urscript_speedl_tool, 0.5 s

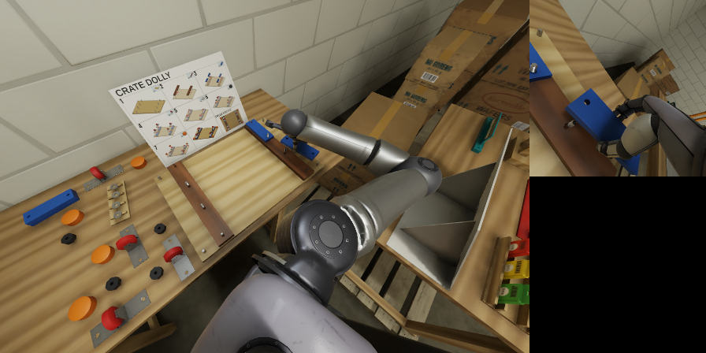R 130 495 455, 0 100 1, 66 -1 75, 42, tips 12 10 105, 20 65 105, 5 65 105, -9 36 47. Base. Head -54 57. Camera 593, 0 84 54, 100 0 0

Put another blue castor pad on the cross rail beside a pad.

speedl(in_tool([-0.014, -0.030, 0.029, 0.01, 0.00, 0.19]), a=5)
rq_move(167)
set_thumb([0.000, 0.000, 0.000])
set_index([0.000, 0.000, 0.000])
set_middle([0.000, 0.000, 0.000])
set_ring([0.000, 0.000, 0.000])
set_base([0.000, 0.000, 0.000])
set_head([0.00, 0.00])
